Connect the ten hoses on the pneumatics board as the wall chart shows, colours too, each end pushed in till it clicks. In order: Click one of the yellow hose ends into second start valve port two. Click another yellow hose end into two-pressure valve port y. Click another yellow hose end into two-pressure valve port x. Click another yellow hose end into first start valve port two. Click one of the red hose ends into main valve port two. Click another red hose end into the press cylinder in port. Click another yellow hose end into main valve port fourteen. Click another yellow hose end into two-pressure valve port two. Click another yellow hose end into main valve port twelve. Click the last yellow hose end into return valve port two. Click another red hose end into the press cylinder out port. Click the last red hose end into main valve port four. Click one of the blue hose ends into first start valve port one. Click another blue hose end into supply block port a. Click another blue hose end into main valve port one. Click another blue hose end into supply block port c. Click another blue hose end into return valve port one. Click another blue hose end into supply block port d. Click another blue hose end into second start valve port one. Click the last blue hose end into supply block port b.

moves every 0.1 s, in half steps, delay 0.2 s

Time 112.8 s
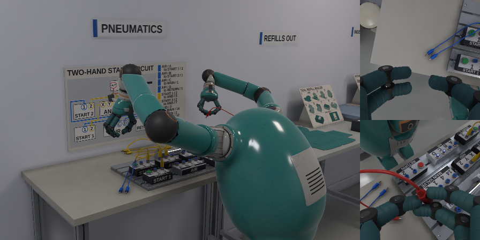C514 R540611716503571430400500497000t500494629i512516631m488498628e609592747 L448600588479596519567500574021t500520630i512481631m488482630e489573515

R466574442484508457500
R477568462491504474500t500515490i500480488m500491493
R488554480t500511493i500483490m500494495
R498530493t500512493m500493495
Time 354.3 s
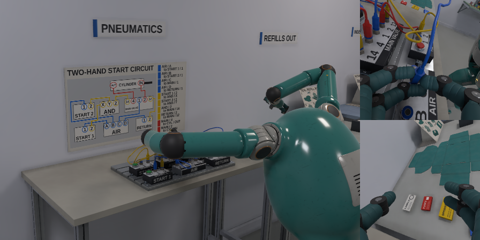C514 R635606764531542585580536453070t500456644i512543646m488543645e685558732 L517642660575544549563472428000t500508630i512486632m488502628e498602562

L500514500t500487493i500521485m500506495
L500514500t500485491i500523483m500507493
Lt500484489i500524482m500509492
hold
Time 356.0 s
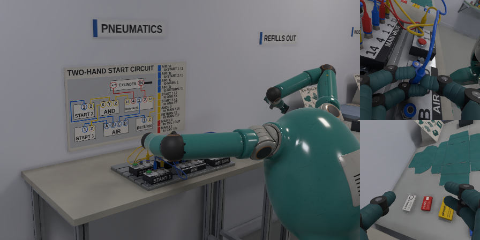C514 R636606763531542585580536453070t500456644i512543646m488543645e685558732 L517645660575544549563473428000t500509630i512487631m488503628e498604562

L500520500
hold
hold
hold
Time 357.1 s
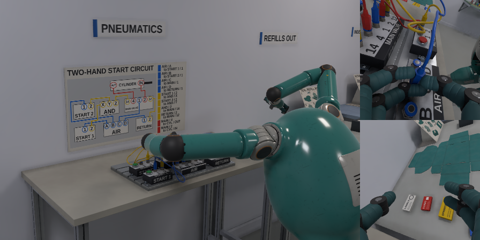C514 R636607764531542585580536453070t500456644i512543646m488543645e685558732 L517646660575545549564473428000t500508630i512486631m488503628e498604562

Lt500484487i500518490m500506494
Lt500486489i500517491m500505495
L500498503t500483486i500520489m500507493
L499504502t500482485i500521488m500509492
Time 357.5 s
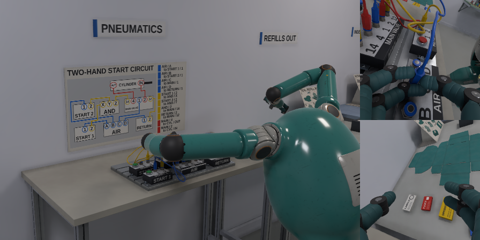C514 R635606764531542585580536453070t500456644i512543646m488543645e685558732 L517645660575545549564472428000t500508630i512486632m488502629e498604562

L499510502
L500516500
L500520500
hold
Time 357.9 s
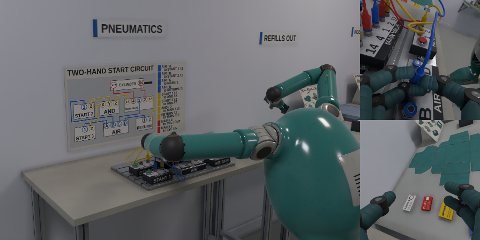C514 R636606763531542585580536453070t500456644i512543646m488543645e685558732 L517645660575544549563472428000t500508630i512486632m488502628e498604562

L500522500
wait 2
L500508500t500490493i500511495m500504496
L500498500500500500500t500499500i500501500m500499500
L497494500t500502500i500499500m500498500
L497490500t500503500i500497500m500497500
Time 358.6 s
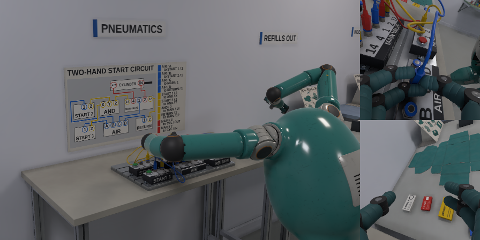C514 R636606763531542585580536453070t500456644i512543646m488543645e685558732 L517646660575544549563473428000t500508630i512486632m488502628e498604562

L497486497t500504500i500496500m500497500
L492480494t500507500i500493500m500488501
L483464489t500509499i500493499m500483501
L476444485i500498499m500485501
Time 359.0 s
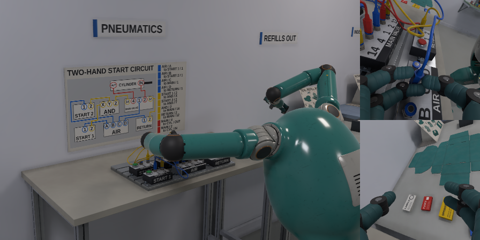C514 R636606764531542585580536453070t500456644i512543646m488543645e685558732 L517643660575544549563473427003t500511630i512484632m488500629e498603562

L475436484i500502499m500491501
L476434485t500501500e504466498
L484434491m500498501
L493436496
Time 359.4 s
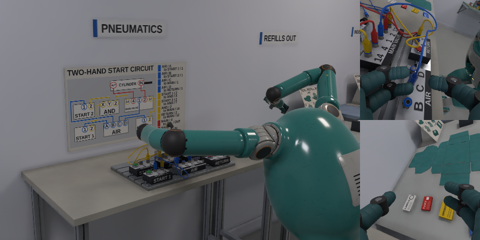C514 R635606764531542585580536453070t500456644i512543646m488543645e685558732 L512633657575544549564473428021t500520629i512479631m488483630e499598560

L500438500
L500438500
L500464500
L500488500
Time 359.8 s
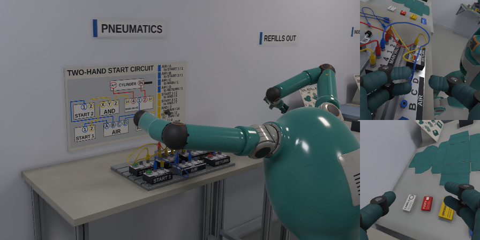C514 R635606764531542585580536453070t500456644i512543646m488543645e685557732 L510618655575544549563473428022t500520629i512481631m488482631e500592560

hold
hold
hold
B505496500
B514489500
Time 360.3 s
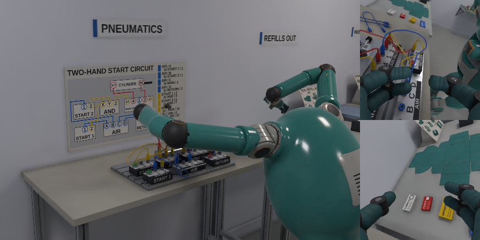C514 R635606764531542585580536453070t500456644i512543646m488543645e685557732 L510614655575544549563473427022t500520629i512481631m488482631e500591560

B523480500
B531474500
B535470499
B536469499
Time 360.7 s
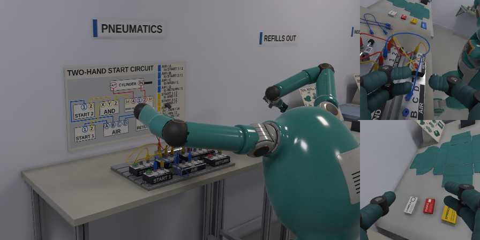C514 R635606769531541585580536453070t500456644i512543646m488543645e685557739 L510614661575544549563473427022t500520629i512481631m488482631e500591567

B535470500
B530474500
B523481500
B514488500
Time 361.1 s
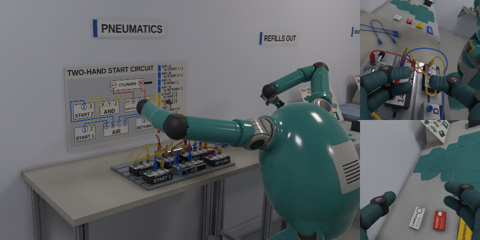C514 R636606788532542585580536453070t500456644i512543646m488543645e686557759 L511614680575544549563473427022t500520629i512481631m488482631e501591587

hold
hold
L507482504494498498500 B500500500
L516468519487496494500
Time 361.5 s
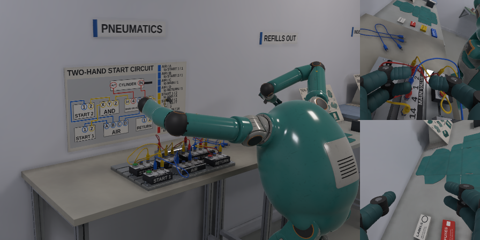C514 R636607800532542585580536452070t500456644i512543646m488543645e686557769 L511614692575544549563473427022t500520629i512481631m488482631e501591596

L523468535477494491500
L532474540465490489500
L538480545456486486500
L544484553451482484500
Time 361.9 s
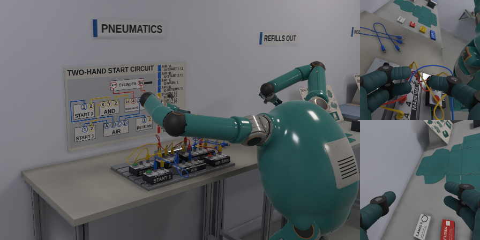C514 R636606800532542585580536453070t500456644i512543646m488543645e686557768 L513609694575546547564466431022t500520629i512481631m488482631e499593600

L547490561446480483500
L550496564445480485500
L550500564445478487500e491492582
L550504564445476487500e497486581
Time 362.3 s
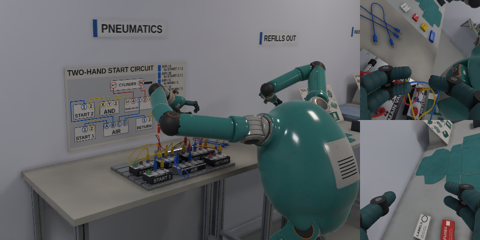C514 R636606800532542585580536453070t500456644i512543646m488543645e686557768 L523605706576553537565437458022t500520629i512481631m488482631e495596614

L550508564444474489500
L550512561444474492500
L549516560446474493500
L547520561446472496500
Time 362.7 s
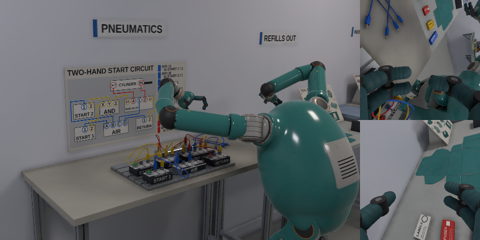C514 R636606800532542585580536453070t500456644i512543646m488543645e686557768 L534606720576560526562422499022t500520629i512481631m488482631e494594633

L549526560446472499500
L546530557448472500500
L544536556448470500500
L544540556446468501500e534488577
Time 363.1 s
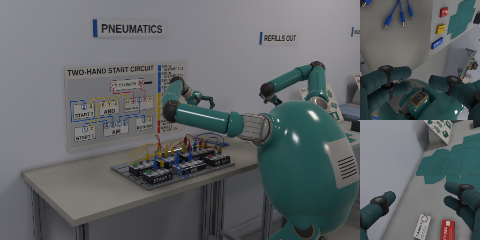C514 R636606800532542585580536453070t500456644i512543646m488543645e686557769 L544610731574566516557427538022t500520629i512481631m488482631e497591652

L542546552448468503500e539488578
L538550548448470506500
L535556543448468508500
L531564537450468510500
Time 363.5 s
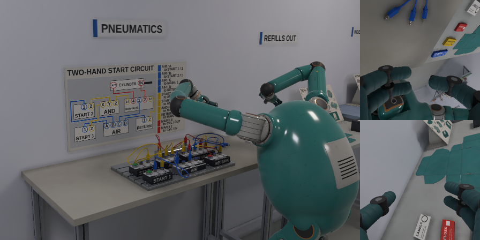C514 R636606800532542585580536452070t500456644i512543646m488543645e686557769 L554620744571571503543454578022t500520629i512481631m488482631e505589669

L525564532454468511500
L522566527456468512500
L516564519458472512500
L510562513465478510500
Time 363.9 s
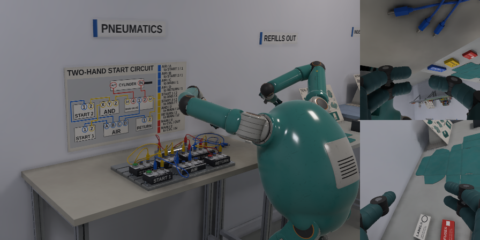C514 R636606800532542585580536453070t500456644i512543646m488543645e686557769 L561631752567574492526486595022t500520629i512481631m488482631e515591683

L506560508478484507500
L505552504489492507500
L502532501
L502510501500498500500
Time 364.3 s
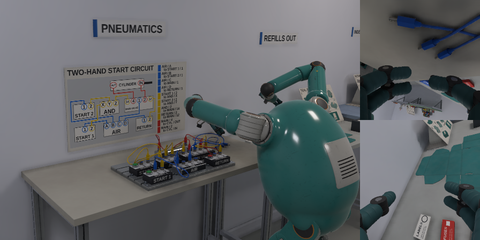C514 R636606800532542585580536453070t500456644i512543646m488543645e686557769 L564646755563576483506517598022t500520629i512481631m488482631e522597691

hold
L500500500500500500500
L500500500
hold
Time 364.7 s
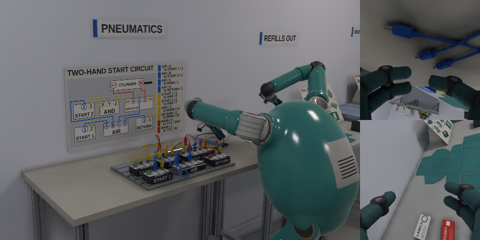C514 R636606800532542585580536453070t500456644i512543646m488543645e686557769 L564650756562576483504519598022t500520629i512481631m488482631e523598691

L500500500503500500500
L503510503508504499500
L503522505516508500500
L506530508520510498500
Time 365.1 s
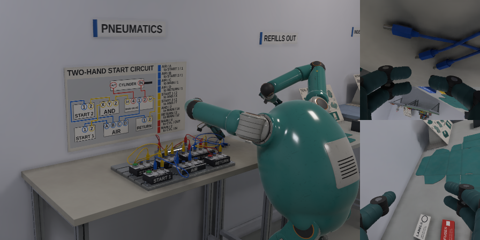C514 R636606800532542585580536453070t500456644i512543646m488543645e686557769 L564651756562577483504518598022t500520629i512481631m488482631e523598691

L506528505520510498500
L505528504511506499500
L502526501
L500522500
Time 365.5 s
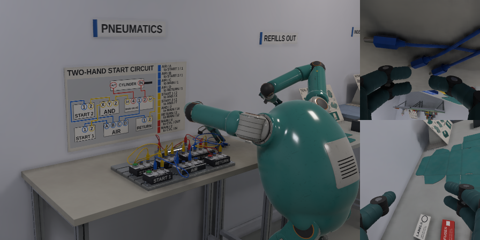C514 R636606800532542585580536453070t500456644i512543646m488543645e686557769 L565656757562578489511505599022t500520629i512481631m488482631e521601690

L500518500500500500500
hold
hold
hold
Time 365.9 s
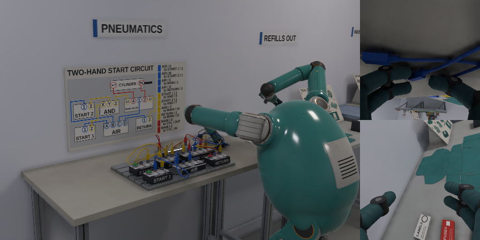C514 R636606800532542585580536453070t500456644i512543646m488543645e686557769 L566660757562578490512504599021t500520629i512481630m488482631e521604690

Lt500496500i500504501m500504500
Lt500495500m500505500
Li500504501m500505500
Lt500496500i500504501m500505500
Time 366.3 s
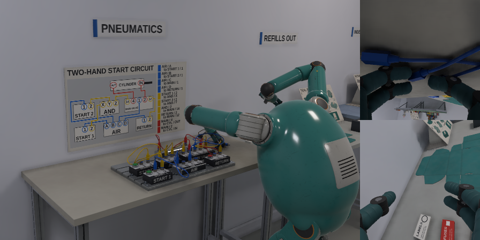C514 R636606800532542585580536453070t500456644i512543646m488543645e686557769 L566660757562578490512504599018t500518629i512482630m488483631e521604690

Li500504501m500505500
Lt500497500i500504501m500505500
Lt500496500i500504501m500505500
Lt500502500i500499501m500505500
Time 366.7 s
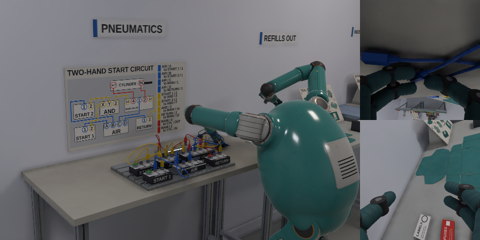C514 R636606800532542585580536453070t500456644i512543646m488543645e686557769 L566660757562578490512504599009t500514630i512486630m488489631e521604690

Lm500505500
L500506500m500505499
Lm500505500
Lt500495497i500503499m500502498
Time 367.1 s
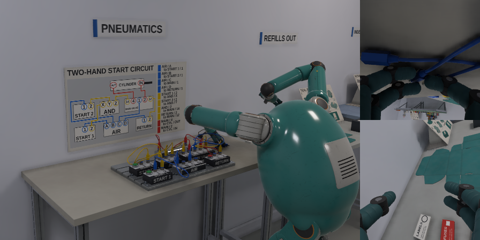C514 R636606800532542585580536453070t500456644i512543646m488543645e686557769 L566660757562578490512504599007t500515630i512487630m488495631e521604690

Lt500487493i500509496m500507495
Lt500481488i500514493m500511491
Lt500482488i500516492m500512492
Lt500483488
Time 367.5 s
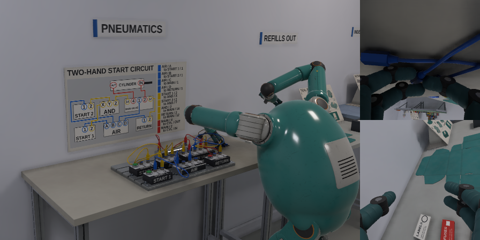C514 R636606800532542585580536453070t500456644i512543646m488543645e686557769 L566661757562578490512504599002t500512628i512487629m488499629e521604690

Li500517492
Lt500483488i500518491m500509493
hold
hold
L498498499
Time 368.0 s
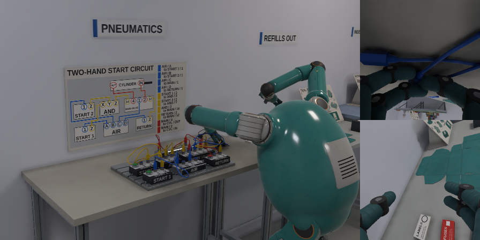C514 R636606800532542585580536453070t500456644i512543646m488543645e686557769 L565661758562578490512503599000t500509628i512486630m488503627e521604690

L498492499
L500480500t500484489i500518491m500509494
L501468498t500488492i500516493m500506496
L501458498t500491494i500513495m500504498
